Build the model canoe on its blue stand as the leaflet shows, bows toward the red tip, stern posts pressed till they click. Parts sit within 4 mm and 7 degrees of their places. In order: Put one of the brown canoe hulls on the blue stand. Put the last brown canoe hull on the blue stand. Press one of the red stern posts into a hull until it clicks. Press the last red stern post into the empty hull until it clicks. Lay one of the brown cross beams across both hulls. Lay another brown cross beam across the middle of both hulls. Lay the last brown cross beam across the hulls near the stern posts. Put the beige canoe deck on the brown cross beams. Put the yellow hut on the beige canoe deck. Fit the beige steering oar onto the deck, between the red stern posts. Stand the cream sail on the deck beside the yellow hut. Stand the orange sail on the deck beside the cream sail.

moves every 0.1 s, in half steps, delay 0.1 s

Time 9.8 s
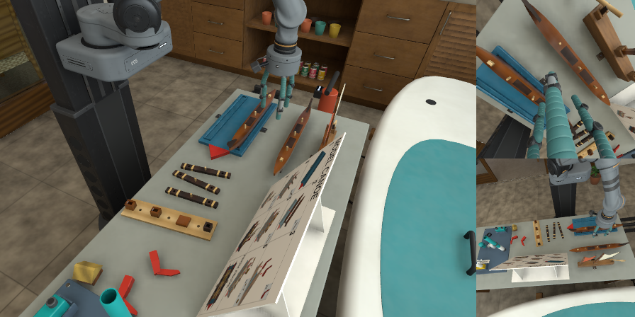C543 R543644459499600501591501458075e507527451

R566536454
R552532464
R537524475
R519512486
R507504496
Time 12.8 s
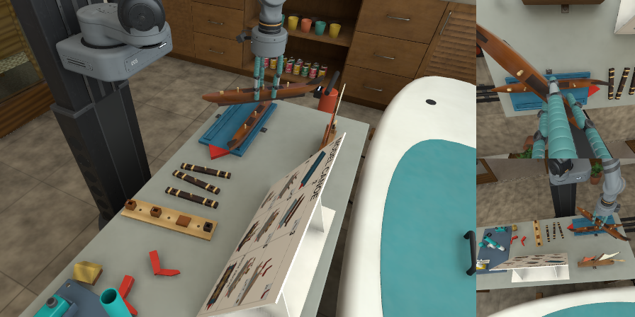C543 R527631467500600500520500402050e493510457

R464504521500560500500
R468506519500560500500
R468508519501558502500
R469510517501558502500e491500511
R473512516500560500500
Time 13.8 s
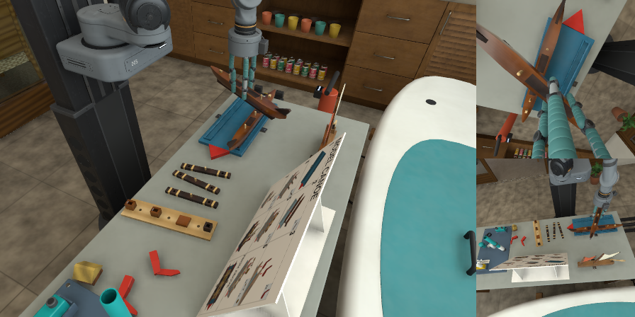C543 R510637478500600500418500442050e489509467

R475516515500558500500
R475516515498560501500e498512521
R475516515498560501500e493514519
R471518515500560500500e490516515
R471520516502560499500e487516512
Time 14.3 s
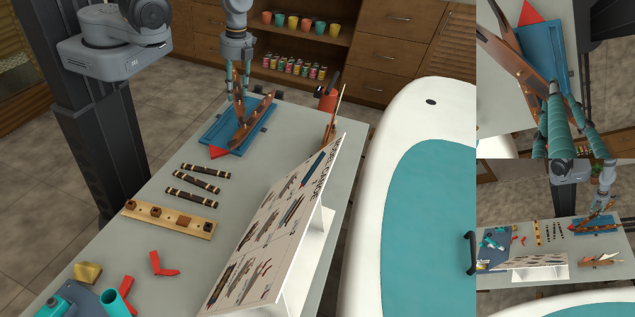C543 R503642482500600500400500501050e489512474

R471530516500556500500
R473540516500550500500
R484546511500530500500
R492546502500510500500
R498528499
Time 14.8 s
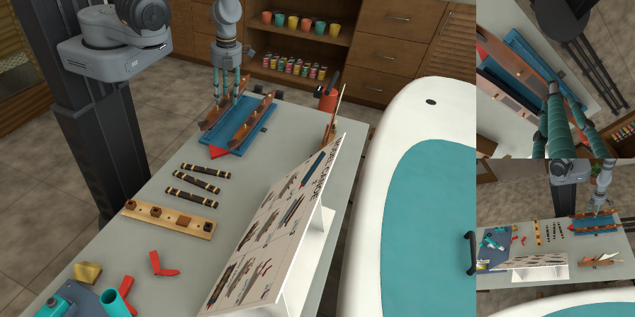C543 R497651486500600500409500541050e490519480

hold
hold
R501498502500502500500
hold
hold
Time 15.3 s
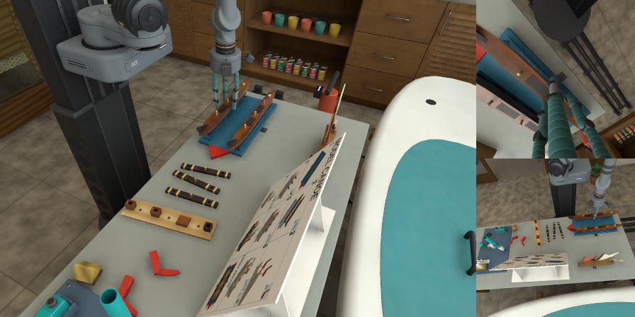C543 R496655486500600500409500542050e491523481

R501508498
R501518498
R502522499500502500500e519522517
R500520500
R500512500
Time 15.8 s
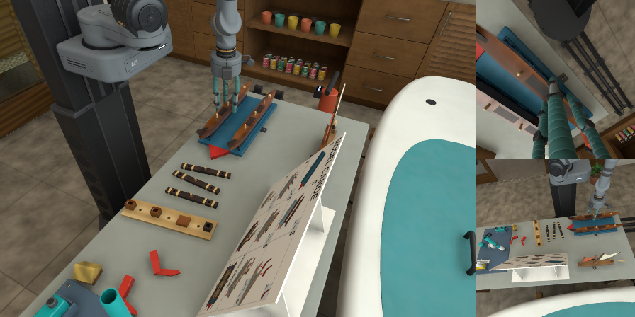C543 R497659486500600500410500543050e493526482

hold
R500502500
hold
R500502500500500500513
hold
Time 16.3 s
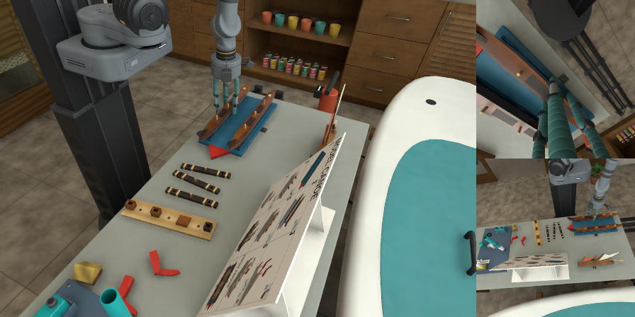C543 R497660486501600500410500543050e494527483

R500500500
hold
hold
hold
R500494500
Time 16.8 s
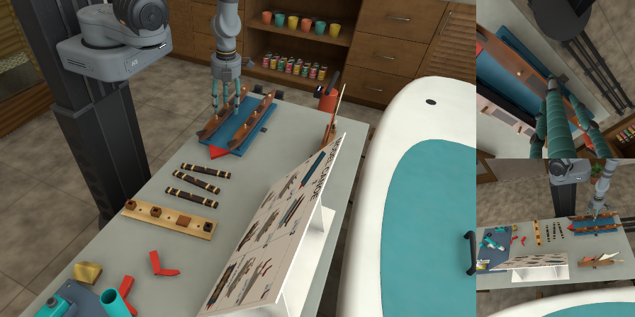C543 R497660486500600500410500543063e494527483

R499464498
R500434492500500500472
R493430462
R486444429
R483468405
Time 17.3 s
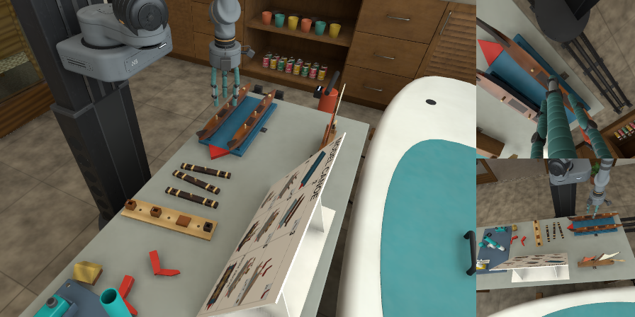C543 R496647480501600500410500543054e489516476

R480490393
R480498391
R480498391
R478498392
R478498394
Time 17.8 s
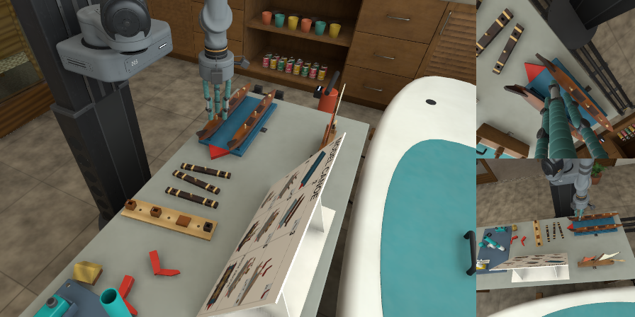C543 R490644448501600500410500543035e485512446

R478500394
R480502393
R481504395
R481506395500500500500
R479508396
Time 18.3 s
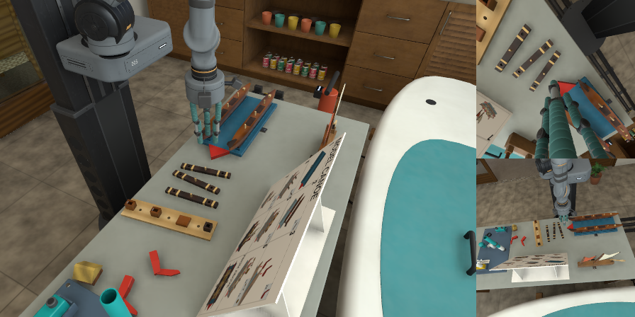C543 R485644421500600500410500543035e479512424

R481508395e398526427
R483508395
R476508386
R476512386500498500500
R488516391
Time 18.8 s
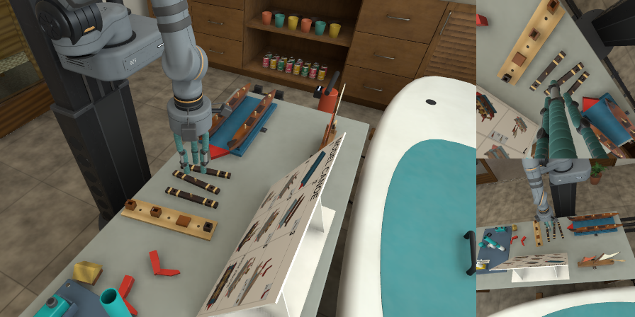C543 R478647392500600501410500543035e461517402

R484518392
R477516390498500499500
R477518390
R482520393
R484520392
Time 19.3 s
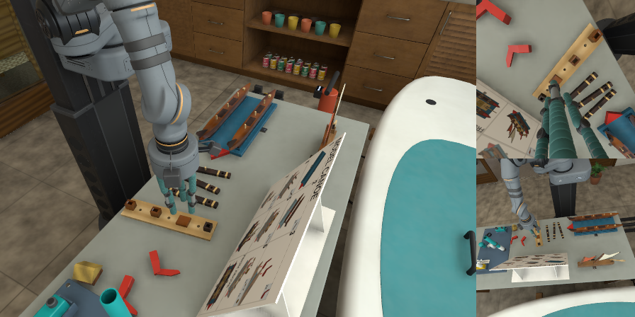C543 R473652359500600501410500543035e452527380

R482518393
R481518395
R483520403
R489528430
R495532462
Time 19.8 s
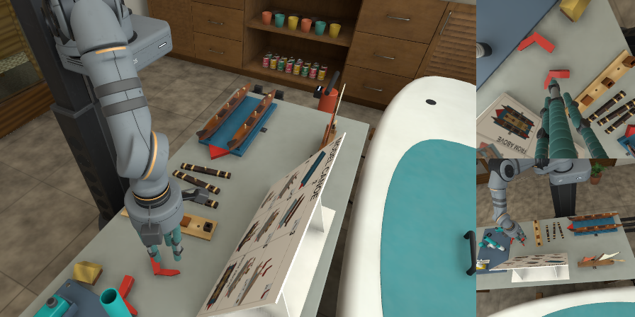C543 R468657334500600501410500543035e448538369

R499522484
hold
hold
hold
R505518496
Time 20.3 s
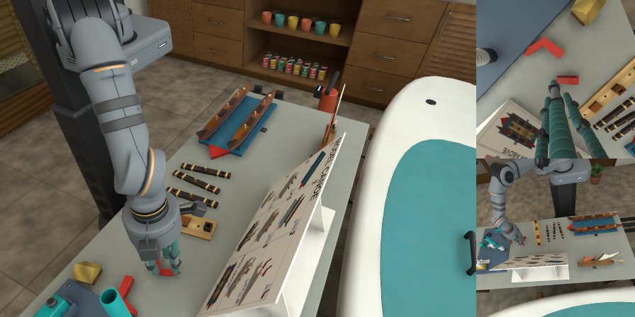C543 R468661331500600500410500543035e447544366

R509534493500500500495
R507536496
R501528498500500500465
R498516501
R498508501
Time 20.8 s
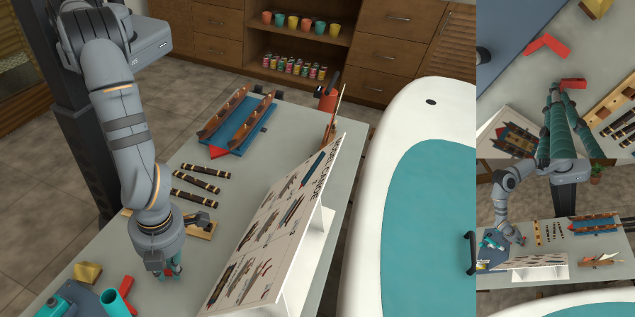C543 R469668330500600500410500543021e449551364

hold
hold
hold
R502500501
R509476510499498498500
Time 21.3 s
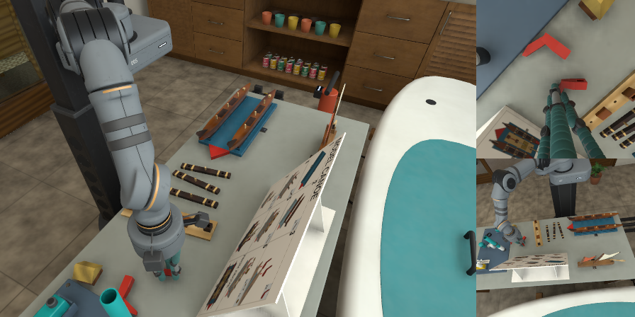C543 R469668330500600500410500543020e449551364

R519452524500498494500
R537454550505496488500e495452526
R556470571508494485500
R567478581510494483500
R569480582510494483500
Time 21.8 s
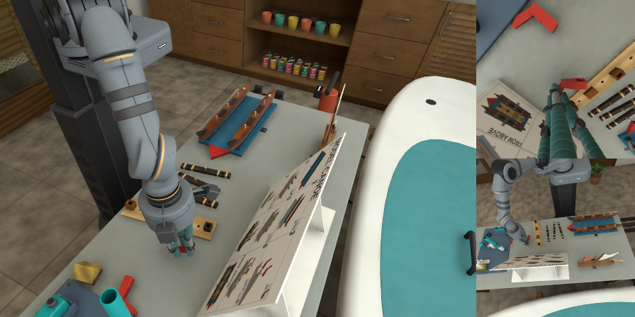C543 R481658344511599504408509539019e451539371

R567482583511494480500
R568484585512492478500
R570490584515490473500
R570496586518490470500e484524525
R570498586524490466500
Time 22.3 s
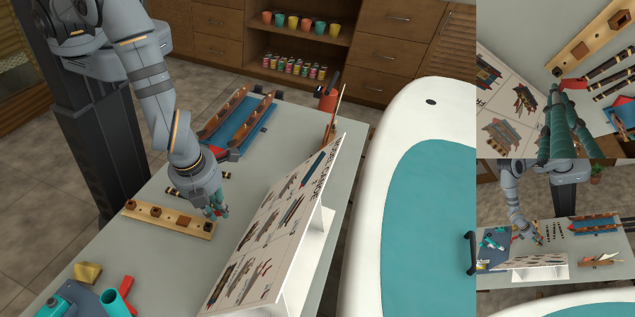C543 R500655368530594516409524534019e452538380

R569502589527488463500
R570508586530486458500
R570512586531484454500
R570512586532484451500
R568514585534484453500
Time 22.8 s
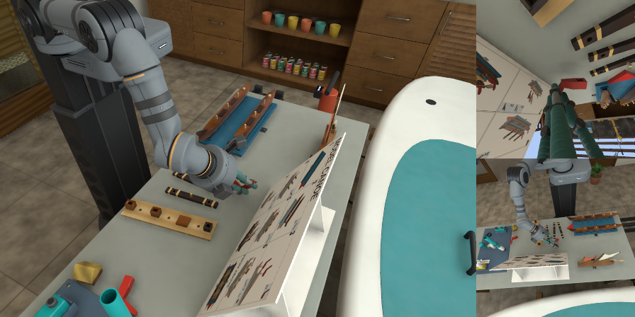C543 R518657392557569545418548531019e451558381

R564514579533486455500
R558514571528488459500
R543510556522490467500
R528510540516494477500
R514514519
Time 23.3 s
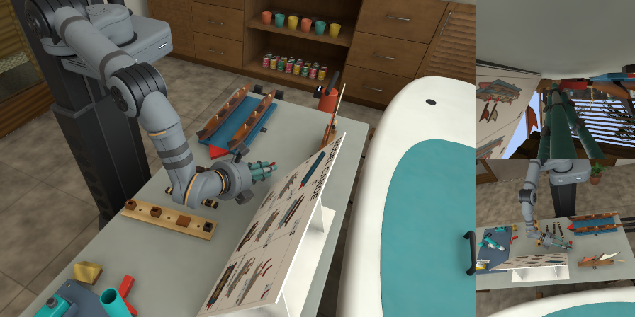C543 R532660409567536565432564535019e456585382

R504516507501500496500
R500510500
R500504500500500500500
hold
hold
R500502500500500500513
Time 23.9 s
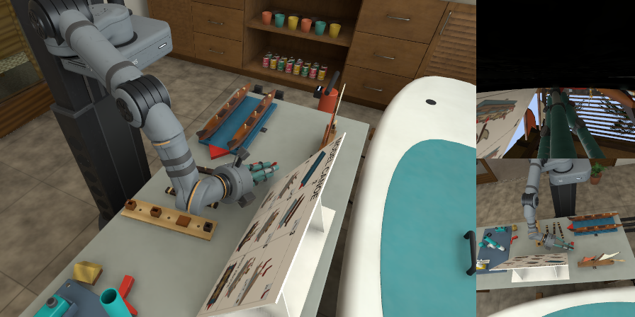C543 R532663410568534565433565536019e457589382

hold
hold
hold
hold
hold
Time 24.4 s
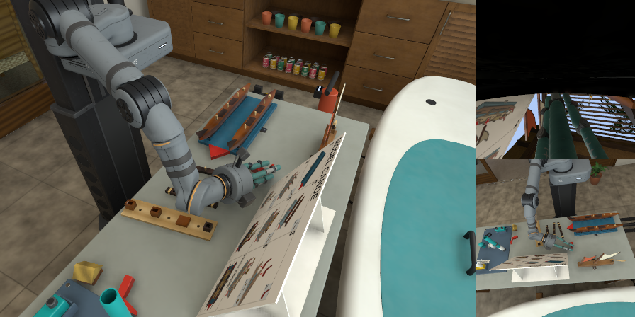C543 R532663410568534565433565536032e457589382

hold
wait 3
R488494489
R466482468
R447470453495498504509e456466475
R438460449488494510500e456434475
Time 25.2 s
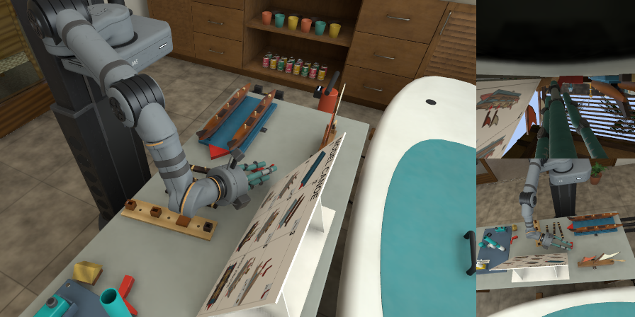C543 R526659403567536565432565535034e451585379

R449458473478490519500
R472466504467486530500
R492474529460482536500
R500480537458482537500
R503488539456482535500
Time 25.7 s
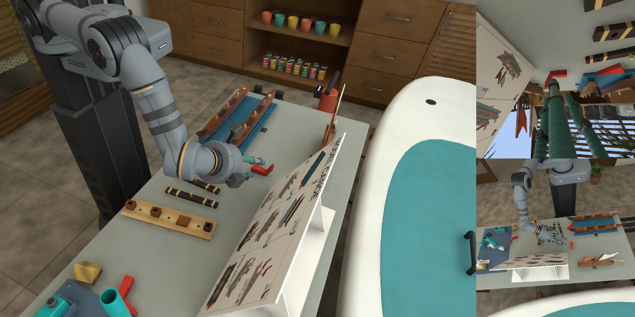C543 R518651404546569555414551508041e454554386

R504496536455482533500
R505502538455482532500
R506506536453482532500
R508508535452482530500e577452588
R507510533454484528500e580464590
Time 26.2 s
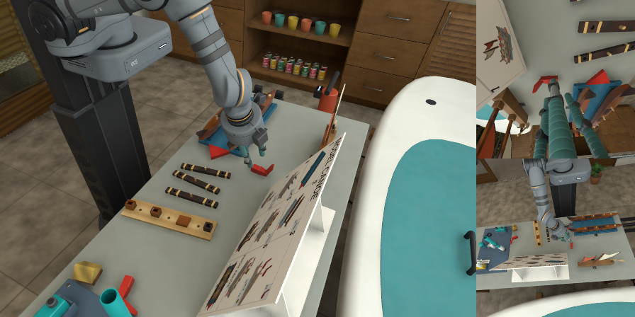C543 R519651413518594528405524481041e468537402

R506510529459486524500
R508510523468488518500
R506508515479492512500
R504502507489496505500
R501500502
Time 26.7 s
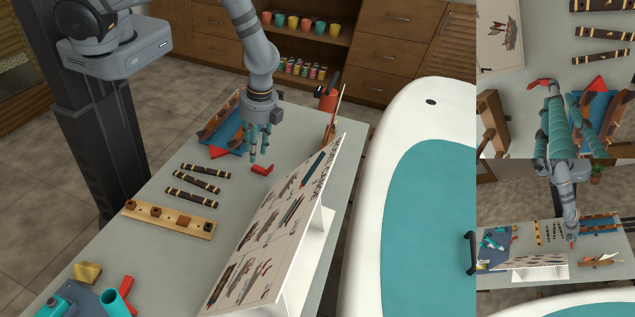C543 R520653419500600501405500468041e485532420

hold
hold
R500506500500492500500
R500512500500482500500
R500522500500478500500
